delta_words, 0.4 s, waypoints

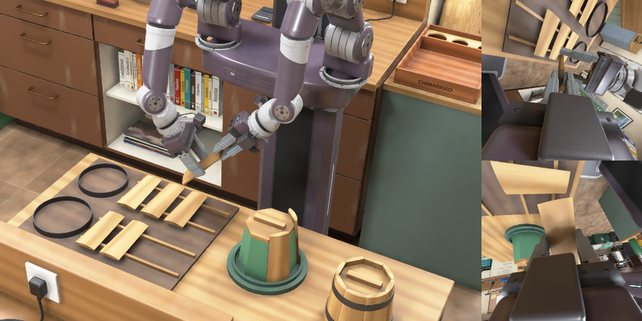R -63 1190 1624, 54 84 -1, 16 -10 98, 53. L -9 1138 1610, -67 72 18, -72 -69 6, 17. Base. Camera 2149, 2 59 81, 100 -3 0

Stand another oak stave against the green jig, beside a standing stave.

R right 0 tipaway 0 open 11 L right 0 close 16 B500500500
